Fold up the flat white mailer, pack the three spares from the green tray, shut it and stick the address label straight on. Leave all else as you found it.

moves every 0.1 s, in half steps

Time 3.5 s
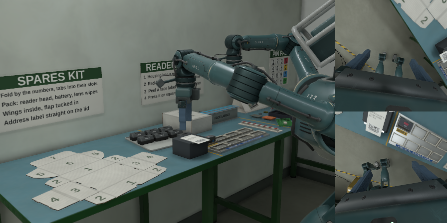C513 R567570630500600500522500598110e638518656 L512579543500600499521500598110e547535477

hold
R500496500 L500496500
R500484500e500484500 L500484500e500484500
R500468500e500468500 L500468500e500468500
R500456500e500456500 L500454500e500456500
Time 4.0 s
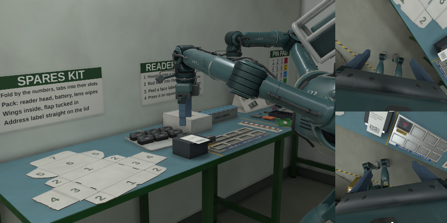C513 R567565630500600500522500598110e638515656 L512574543500600499521500598110e547531478

R500448500e500454498 L500448500e502454502
R500450500e500454498 L500450500e502454502
R500452500e500456498 L500454500e500456500
R500458500e500458500 L500458500e500458500
R500460500e500458500 L500460500e500458500
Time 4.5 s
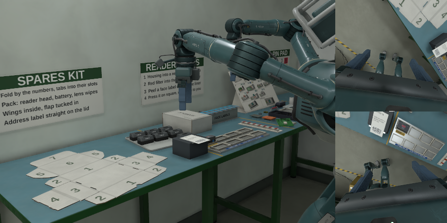C513 R567552630500600500522500597110e638503656 L512561543500600499522500598110e548520478

R500460500e500458500 L500460500e500458500
R500460500e500458500 L500458500e500458500
R500460500e500460502 L500460500e500460500
R500462500e500460502 L500462500e498460498
R500470500e500460504 L500470500e498462498
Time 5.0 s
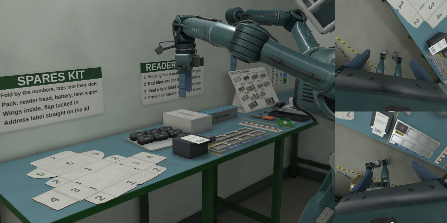C513 R567542630500600500522500598110e638492656 L512551543500600499522500598110e547509478

R500484500e500476502 L500484500e498476498
hold
hold
hold
hold
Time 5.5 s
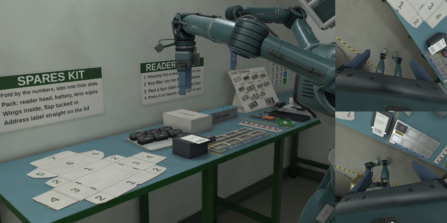C513 R567541630500600500522500597110e638489656 L512550543500600499521500598110e547506477

L500498500
B502501499
B506505496
B513509492
B519514488
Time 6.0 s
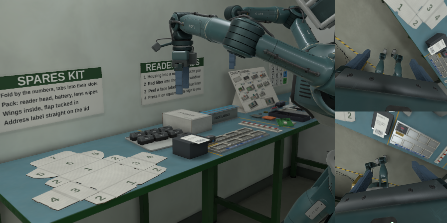C513 R565541630500600500524500597110e636489655 L509549543500600499523500597110e544506477

B525518484
B531521481
B536525478
B541528475
B545531471
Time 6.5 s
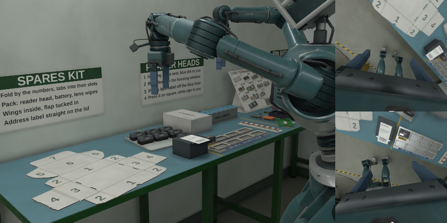C513 R552541628500600500531500595110e626489648 L489550546500600499530501595110e521506477

B548533469
B551535468
B553536467
B555537466
B556538465
